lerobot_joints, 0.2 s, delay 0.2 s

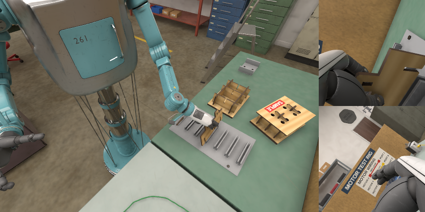R joints -34 24 13 122 22 6 102, 382 -329 1227, 76 63 16, 65 -76 -4, 96, tips 15 -12 123, 21 106 124, 4 106 125. L joints 21 12 -37 67 -44 -62 58, 531 278 968, 19 54 -82, -93 -17 -33, 2, tips 15 -38 124, 21 -54 125, 4 -55 125. Torso joints 553. Base. Camera 720 -162 1587, -53 40 -74, 62 78 -2
{"right_j1.pos": -34.5, "right_j2.pos": 23.8, "right_j3.pos": 13.3, "right_j4.pos": 122.3, "right_j5.pos": 22.2, "right_j6.pos": 6.4, "right_j7.pos": 102.1, "right_grip.pos": 100, "right_thumb_x.pos": 15.0, "right_thumb_y.pos": -12.0, "right_thumb_z.pos": 123.1, "right_index_x.pos": 21.2, "right_index_y.pos": 105.6, "right_index_z.pos": 124.2, "right_middle_x.pos": 4.0, "right_middle_y.pos": 106.3, "right_middle_z.pos": 125.3, "left_j1.pos": 21.3, "left_j2.pos": 11.7, "left_j3.pos": -36.9, "left_j4.pos": 67.1, "left_j5.pos": -43.5, "left_j6.pos": -62.4, "left_j7.pos": 57.6, "left_grip.pos": 2, "left_thumb_x.pos": 15.3, "left_thumb_y.pos": -38.0, "left_thumb_z.pos": 124.1, "left_index_x.pos": 21.4, "left_index_y.pos": -54.3, "left_index_z.pos": 125.4, "left_middle_x.pos": 4.0, "left_middle_y.pos": -55.1, "left_middle_z.pos": 125.0, "t1.pos": 553.2, "forward.pos": 0.0, "left.pos": 0.0, "turn_left.pos": 0.0}

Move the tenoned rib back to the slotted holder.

{"right_j1.pos": -34.5, "right_j2.pos": 23.8, "right_j3.pos": 13.3, "right_j4.pos": 122.3, "right_j5.pos": 22.2, "right_j6.pos": 6.5, "right_j7.pos": 102.1, "right_grip.pos": 100, "right_thumb_x.pos": 15.0, "right_thumb_y.pos": -12.0, "right_thumb_z.pos": 123.1, "right_index_x.pos": 21.2, "right_index_y.pos": 105.6, "right_index_z.pos": 124.3, "right_middle_x.pos": 4.0, "right_middle_y.pos": 106.3, "right_middle_z.pos": 125.3, "left_j1.pos": 21.0, "left_j2.pos": 11.5, "left_j3.pos": -37.1, "left_j4.pos": 66.3, "left_j5.pos": -44.3, "left_j6.pos": -62.0, "left_j7.pos": 58.6, "left_grip.pos": 0, "left_thumb_x.pos": 16.3, "left_thumb_y.pos": -46.8, "left_thumb_z.pos": 121.2, "left_index_x.pos": 20.7, "left_index_y.pos": -47.7, "left_index_z.pos": 122.9, "left_middle_x.pos": 4.2, "left_middle_y.pos": -52.3, "left_middle_z.pos": 123.7, "t1.pos": 553.2, "forward.pos": 0.0, "left.pos": 0.2, "turn_left.pos": 0.0}
